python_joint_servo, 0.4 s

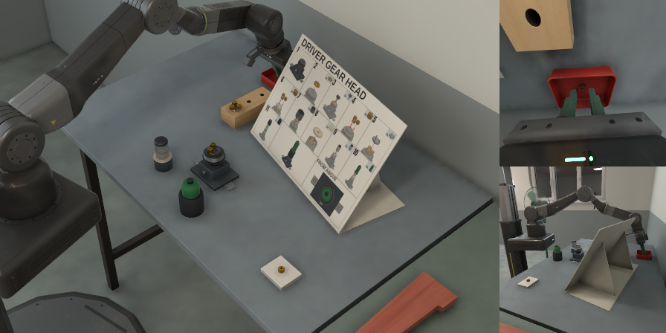R joints 8 79 28 -2 52 6, 865 -181 813, 34 -8 -94, 22 98 0, 23. Torso joints 470. Base. Camera -607 -1080 2022, 61 42 -67, 57 -82 0
arm.servo_j([0.135, 1.384, 0.496, -0.037, 0.904, 0.104])
arm.gripper.move(0.023)
torso.move(0.470)
base.move(0.000, 0.000, 0.000)

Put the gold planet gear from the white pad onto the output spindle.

arm.servo_j([0.142, 1.196, 0.657, -0.050, 0.964, 0.150])
arm.gripper.move(0.038)
